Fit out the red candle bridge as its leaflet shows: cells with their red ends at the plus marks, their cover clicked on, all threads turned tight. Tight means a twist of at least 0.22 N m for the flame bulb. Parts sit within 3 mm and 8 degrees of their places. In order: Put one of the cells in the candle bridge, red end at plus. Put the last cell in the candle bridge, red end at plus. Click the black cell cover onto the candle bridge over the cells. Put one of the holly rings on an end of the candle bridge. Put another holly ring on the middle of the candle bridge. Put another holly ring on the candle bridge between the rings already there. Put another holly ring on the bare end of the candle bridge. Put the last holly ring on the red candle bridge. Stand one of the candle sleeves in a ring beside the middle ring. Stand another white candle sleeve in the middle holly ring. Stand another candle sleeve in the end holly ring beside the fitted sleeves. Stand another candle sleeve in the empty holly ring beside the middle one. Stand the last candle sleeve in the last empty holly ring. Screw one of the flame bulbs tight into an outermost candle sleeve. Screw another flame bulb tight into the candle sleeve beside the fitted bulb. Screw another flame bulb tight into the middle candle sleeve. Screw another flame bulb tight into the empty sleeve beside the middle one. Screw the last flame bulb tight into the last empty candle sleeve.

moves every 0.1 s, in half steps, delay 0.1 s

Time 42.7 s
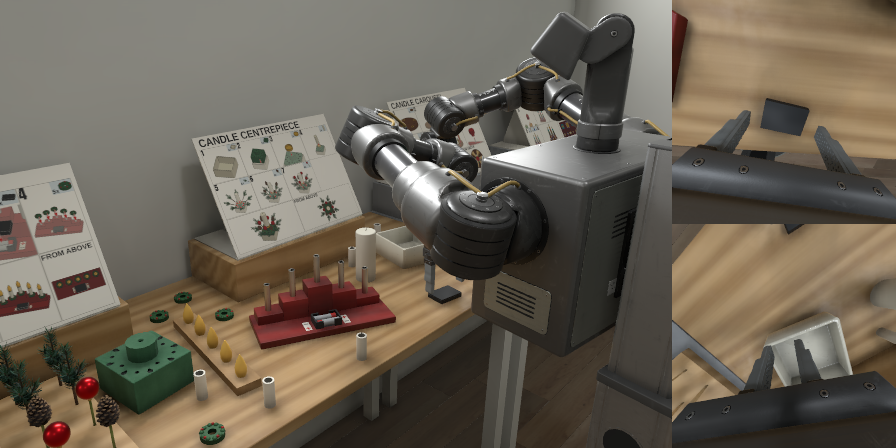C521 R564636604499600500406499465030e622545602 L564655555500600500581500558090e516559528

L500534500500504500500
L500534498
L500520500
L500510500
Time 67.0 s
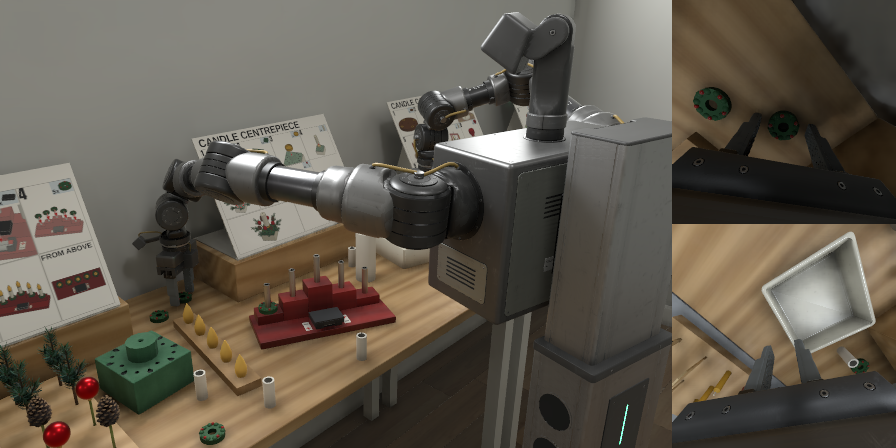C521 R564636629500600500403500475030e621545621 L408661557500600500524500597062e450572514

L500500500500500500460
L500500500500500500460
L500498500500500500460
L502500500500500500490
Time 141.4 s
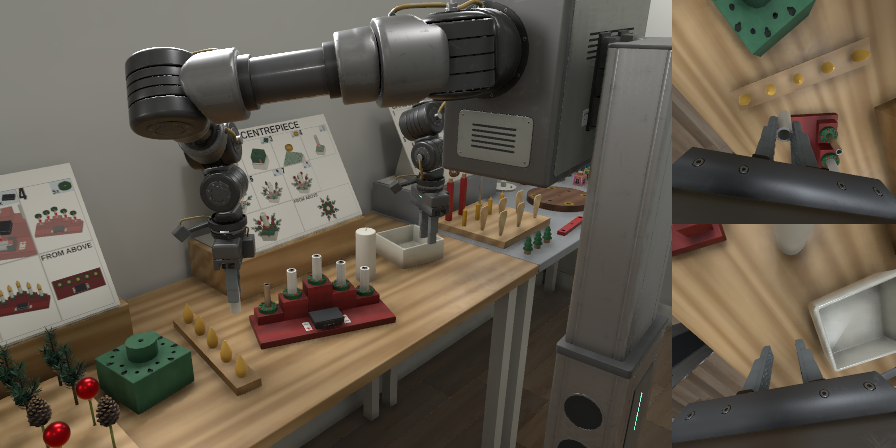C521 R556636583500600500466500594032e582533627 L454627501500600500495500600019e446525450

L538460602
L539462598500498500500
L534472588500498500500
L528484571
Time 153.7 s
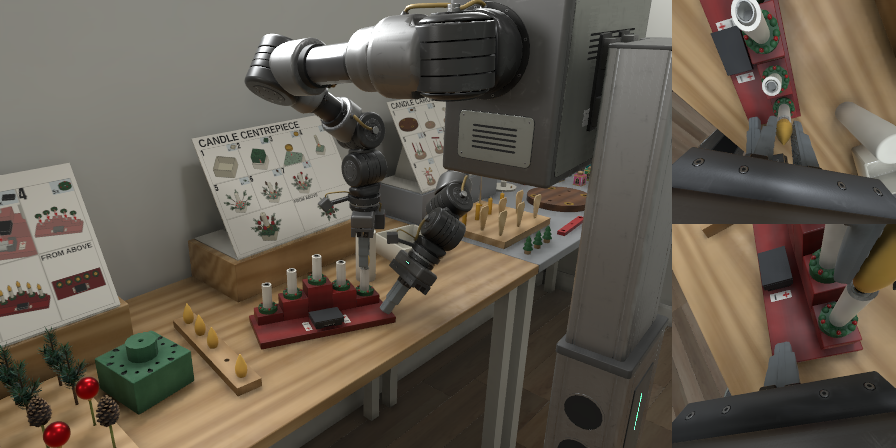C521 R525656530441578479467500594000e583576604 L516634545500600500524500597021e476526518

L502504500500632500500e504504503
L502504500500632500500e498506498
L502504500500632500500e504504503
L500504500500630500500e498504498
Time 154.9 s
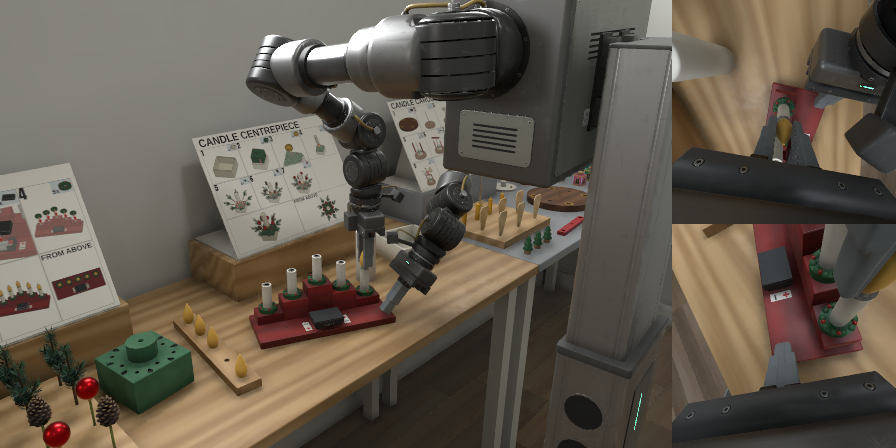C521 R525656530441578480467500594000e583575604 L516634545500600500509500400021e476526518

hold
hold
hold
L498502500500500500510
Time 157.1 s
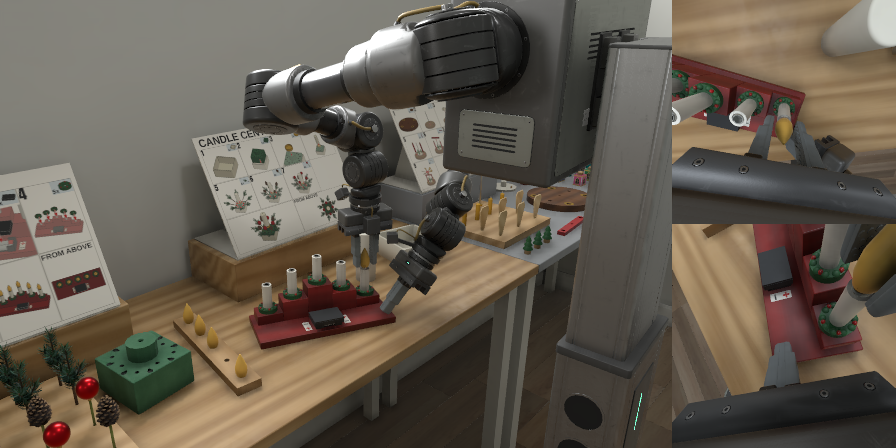C521 R525656530441578479467500594000e583576604 L516635545500600500588500548029e473539511

L500500500500372500500e500500500
L500500500500372500500e500500500
L498500500500370500500e500494502
L500502500500368500500e502498502
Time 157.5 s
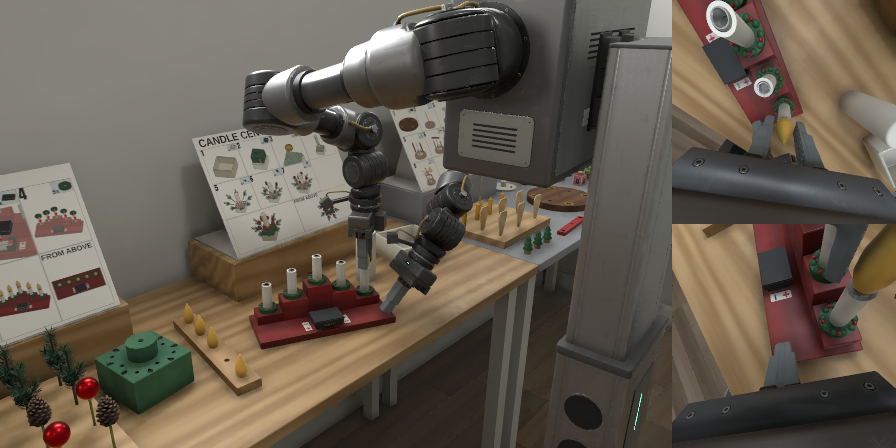C521 R525656530441578479467500594000e583576604 L516635544500600500517500598029e473540511

L500500500500370500500
L500500500500370500500e502500502
L498500500500372500500e500496502
L498500502500372500500e501488506
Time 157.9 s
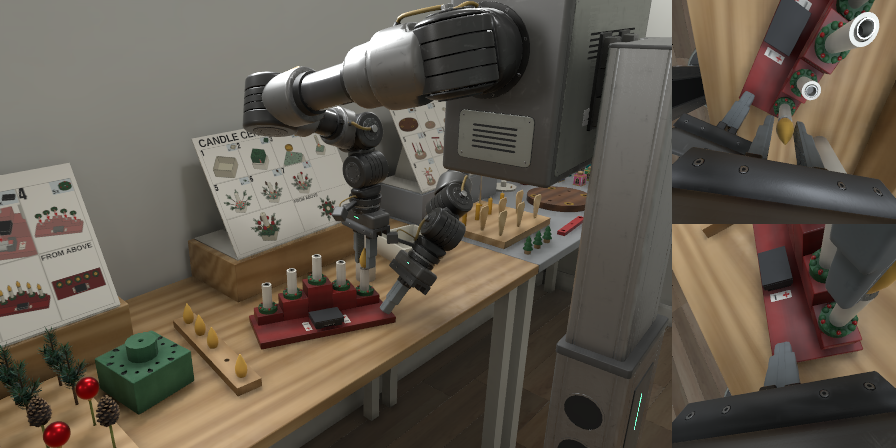C521 R525656530441578479467500594000e583576604 L516635544500600500433500574029e473540511

L500500502500372500500
L500500500500378500471
L498502498500418500500
L498502500
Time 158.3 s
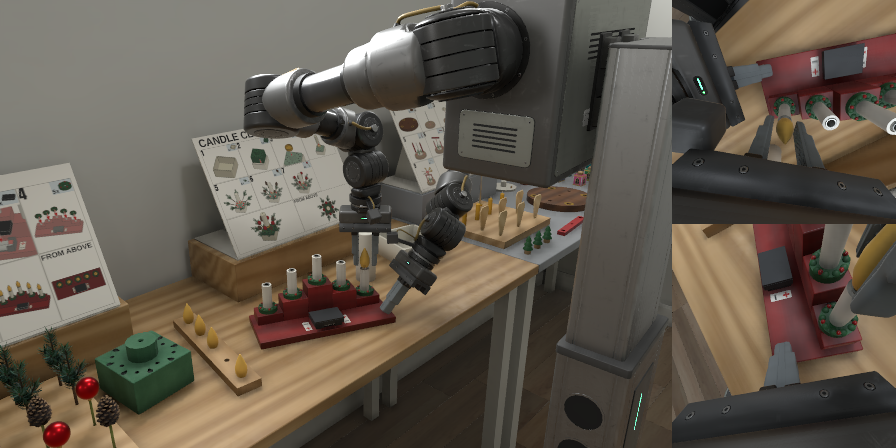C521 R525656530441578479467500594000e583576604 L516635545500600500400500499027e473541511

hold
L500500500500508500500e499490504
L500500500500550500500
L500500500500596500500
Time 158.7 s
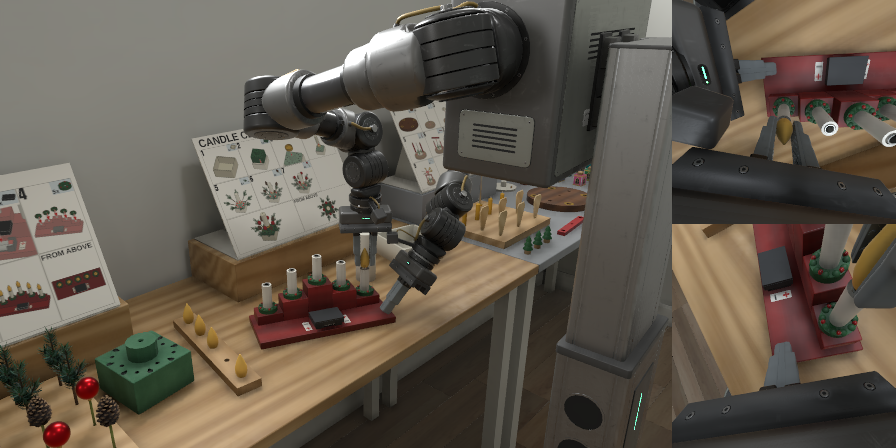C521 R525656530441578479467500594000e583576604 L516635545500600500400500505021e473541511

L500500500500622500500
L500500500500630500500e504470515
L500500500500632500500
L500500500500630500500
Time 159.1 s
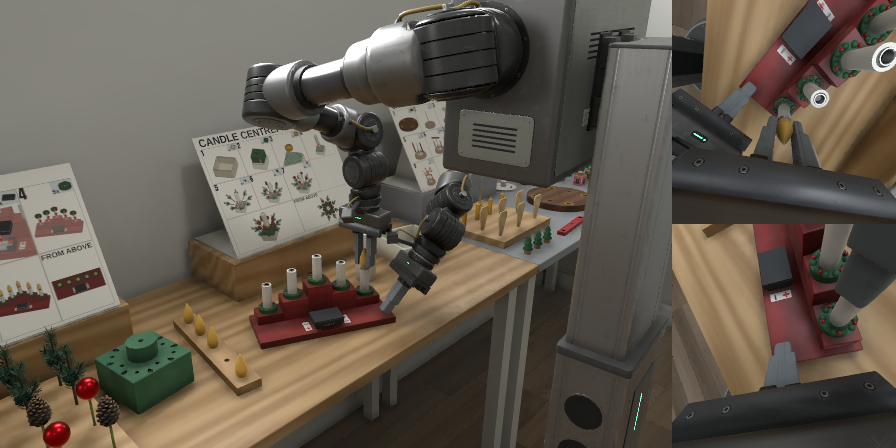C521 R525656530441578479467500594000e583575604 L516635545500600500439500580021e473535513

L500500500498630500500e509468520
L500502500498630500500
L500502500500630500500
L500500500500630500500e512466518
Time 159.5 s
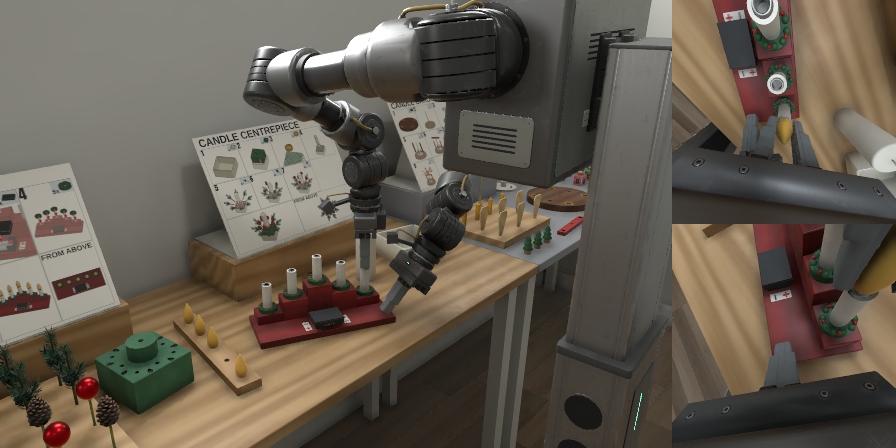C521 R525656530441578479467500594000e583576604 L516635545500600500513500599021e475531516

L500500500500630500500e510478514
L500500500500632500500e509490509
L500500500500630500500e498504498
L500502500500630500500
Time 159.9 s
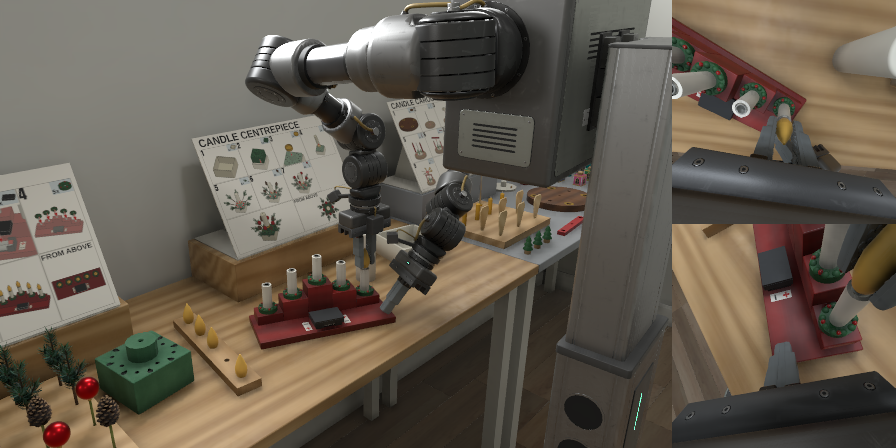C521 R525656530441578479467500594000e583575604 L516635545500600500591500541021e476527518

L500500500500630500500e500502500
L500500500500630502500e502498502
L500500500500628500500e500510498
L500500500500628500500
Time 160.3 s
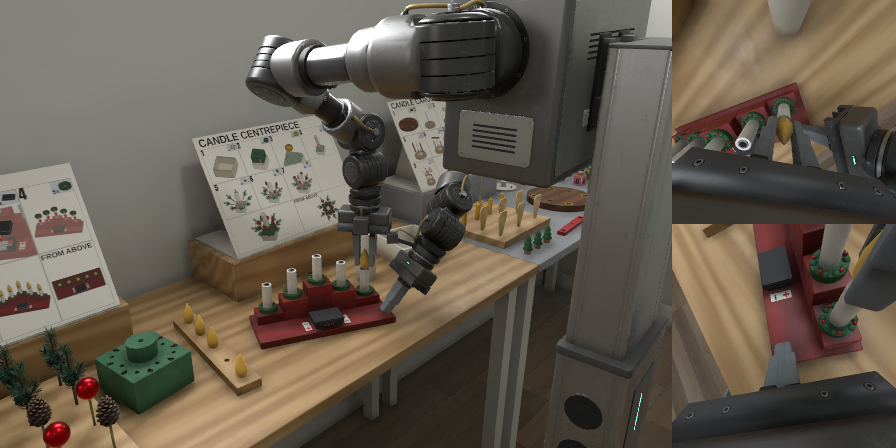C521 R525656530441578479467500594000e583576604 L516635545500600500593500464021e476527518

L500500500500630500500e498504498
L500500500500632500500
L500500500500630500500e498504498
L500500500500622500500
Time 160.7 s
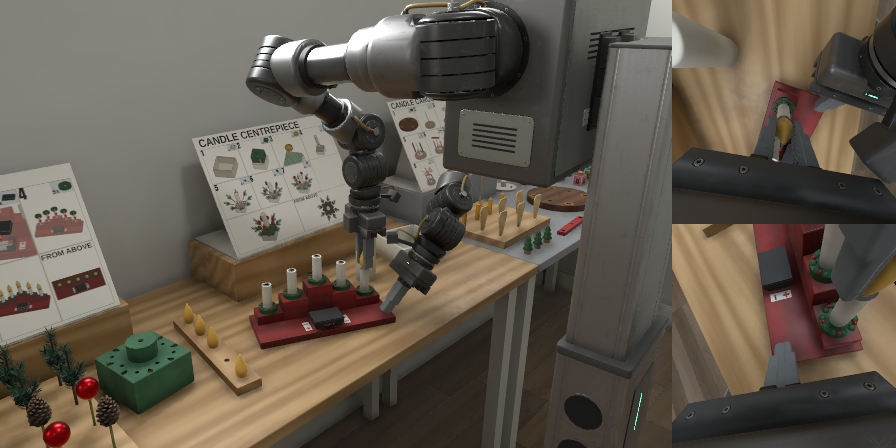C521 R525656530441578479467500594000e583576604 L516635545500600500519500402021e476526518

L500500500500580500500
L500500500500534500500
hold
hold
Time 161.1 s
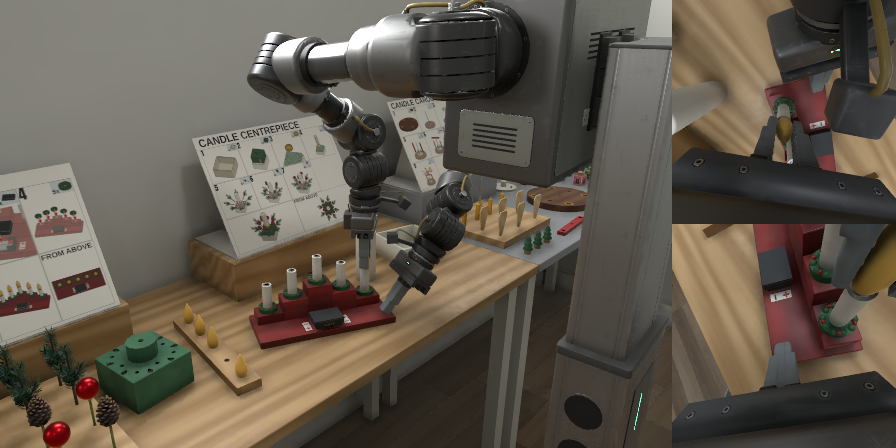C521 R525656530441578479467500594000e583576604 L516635545500600500484500401021e477526519

L500500500500500500510
L500500500500500500508
hold
hold
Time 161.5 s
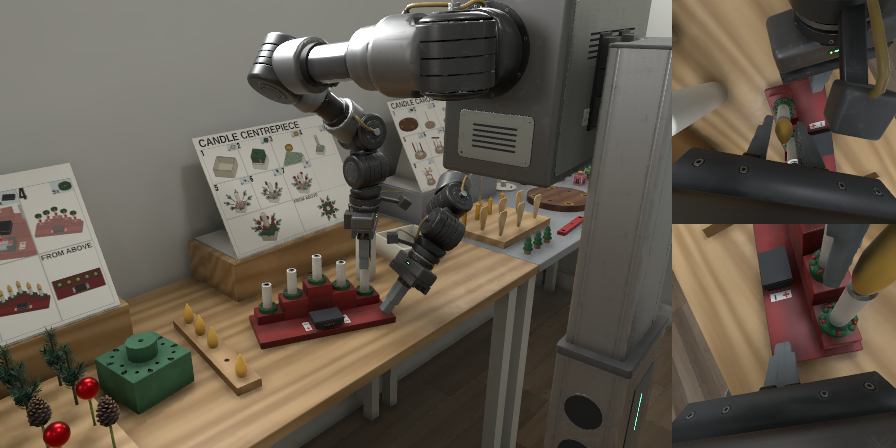C521 R525656530441578479467500594000e583576604 L516635544500600500483500401031e477526519

L498502500500490500500
L498502500500450500500
L500500500502404500500
L500500500502376500500
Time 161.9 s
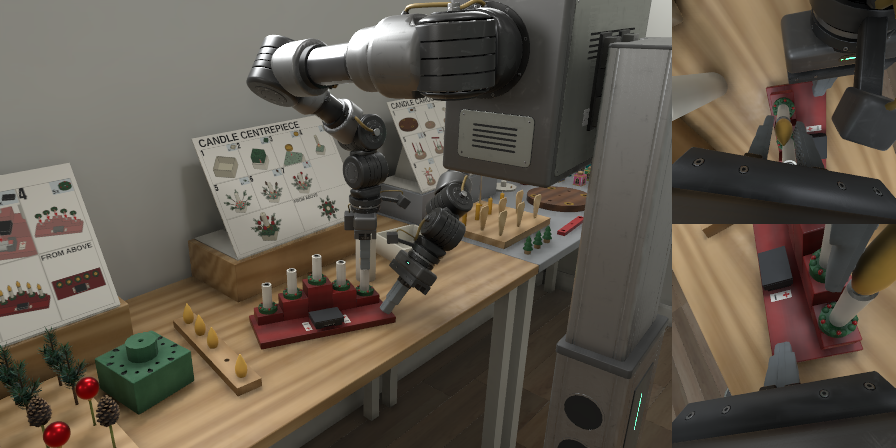C521 R525656530441578479467500594000e583576604 L516635545500600500516500401029e476528518

L498500500500370500500
L498500500500372500500
L500500500500370500500
L500502500500370500500
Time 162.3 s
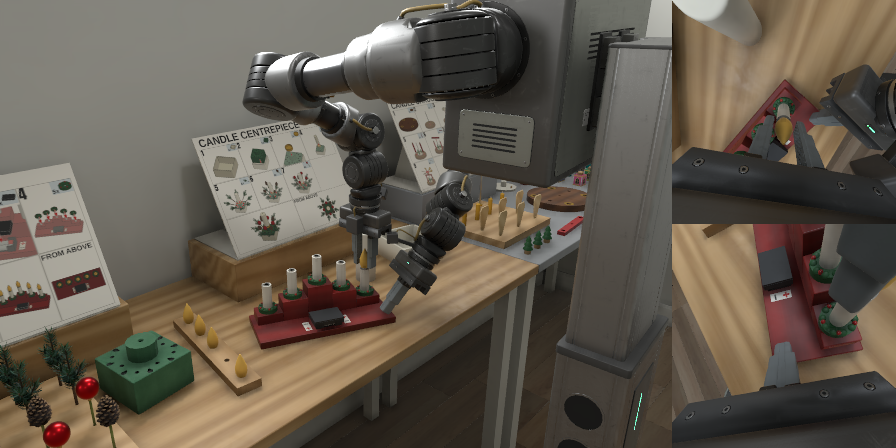C521 R525656530441578479467500594000e583576604 L516635544500600500587500451029e474535514

L498502502500372500500
L498500500500372500500
L500500500500370500500e499518492
L500500500500370500500e502500502
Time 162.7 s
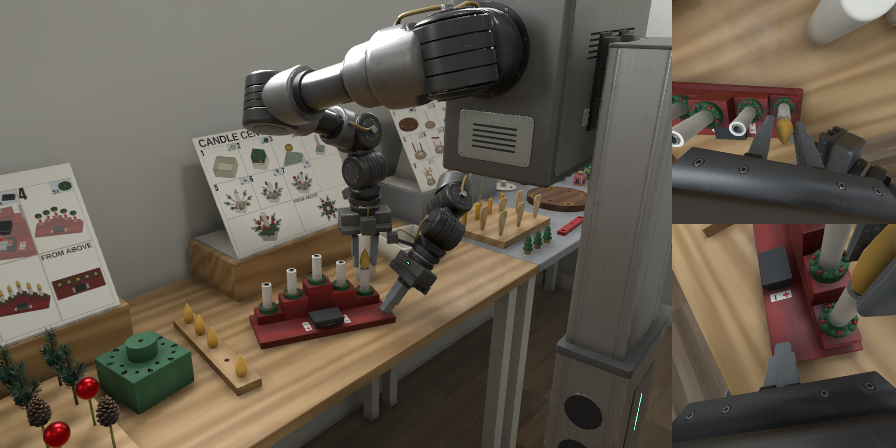C521 R525656530441578479467500594000e583576604 L516635544500600500593500538029e473540511

L500502500500370500500
L500500500500370500500e502498502
L498500500500370500500
L498500502500370500500e503492507
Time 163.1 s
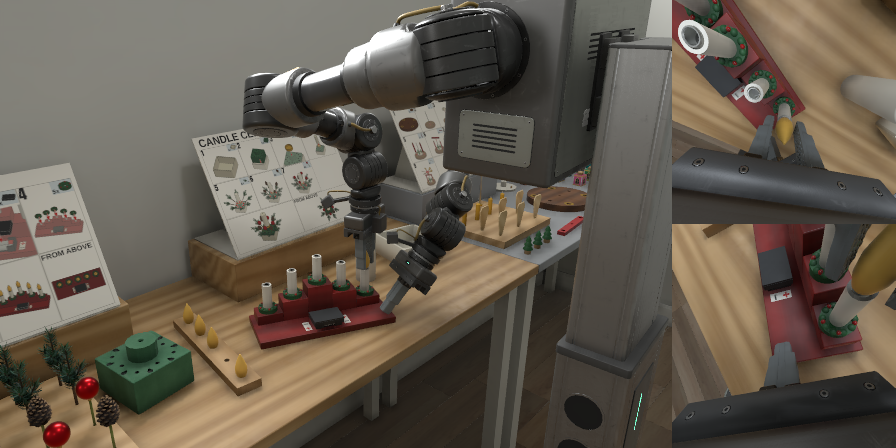C521 R525656530441578479467500594000e584575604 L516635545500600500528500596029e473541511

L500502500500372500500e502500502
L500500500500370500500e503492507
L500500500500370500500e500500500
L498500500500372500500e500500500
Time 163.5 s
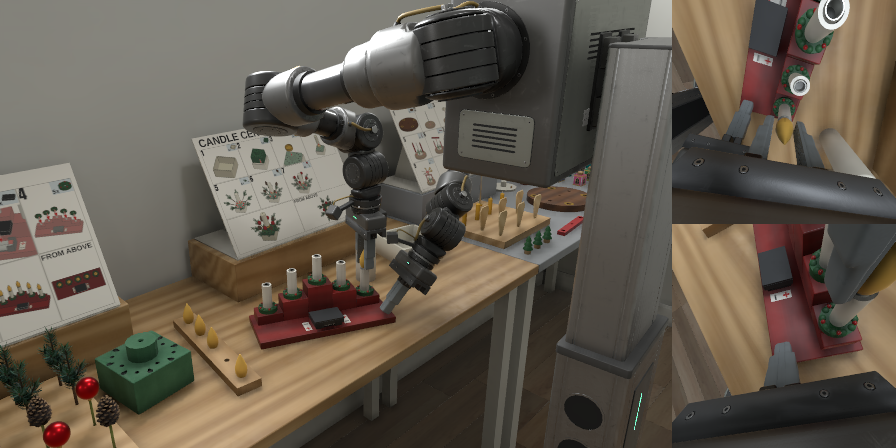C521 R525656530441578479467500594000e583576604 L516635544500600500452500587029e473540511

L498500500500370500500e500500500
L500500500500370500500e500506498
L500500500500378500471e501494504
L500500500500420500500
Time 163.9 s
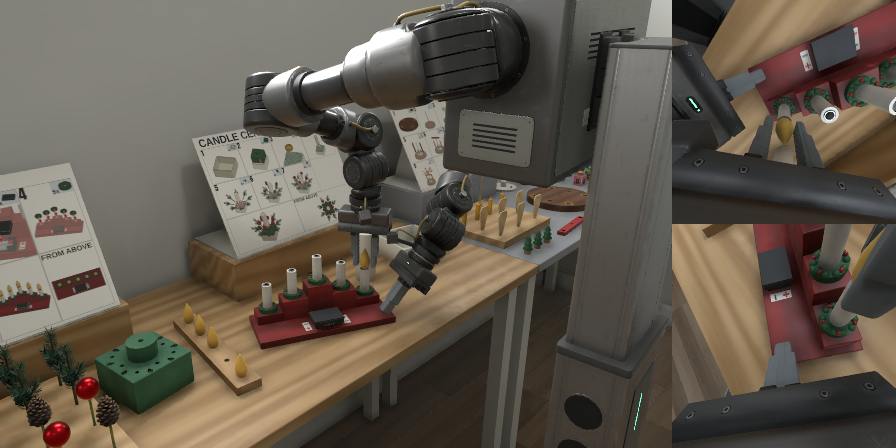C521 R525656530441578479467500594000e583576604 L516635544500600500400500507029e473540511

L498500500500466500500
hold
L500500500500508498500
L500500500500550498500
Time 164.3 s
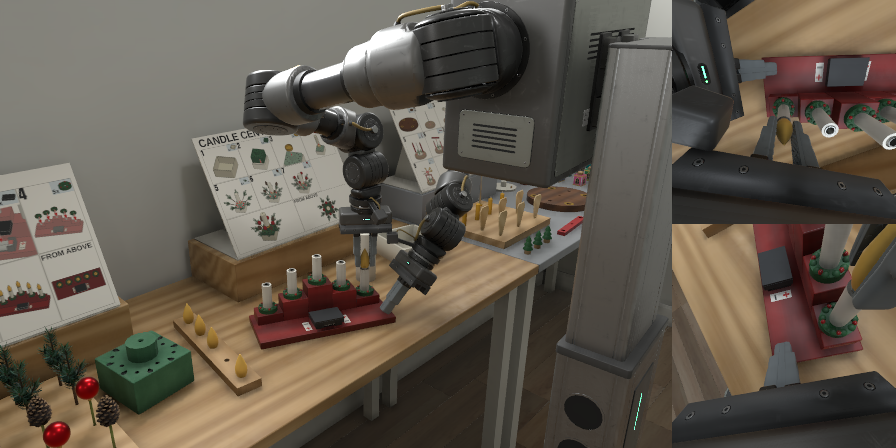C521 R525656530441578479467500594000e583576604 L516635544499600500400499493020e473540511

L500500500500596500500e504476513
L500500500500624500500
L500500500500630500500
L500500500498630500500e506466517
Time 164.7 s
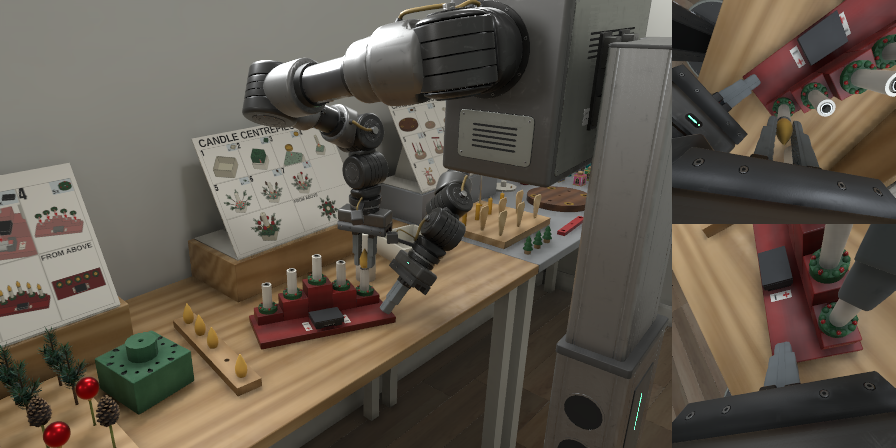C521 R525656530441578479467500594000e584575604 L516635544500600500416500554020e473536513

L500500500498630500500
L502500500500628500500
L502500500500630500500e513466520
L502500500498632500500e512478516
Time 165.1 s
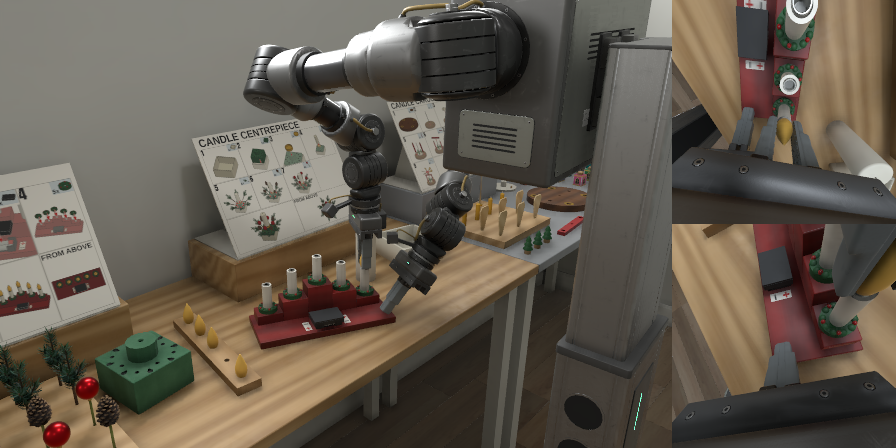C521 R525656530441578479467500594000e583576604 L516635545500600501491499600020e475530516

L500500500498630500500
L500500500500630500500e502506500
L500500500500628500500
L500500500500630500500e502506500
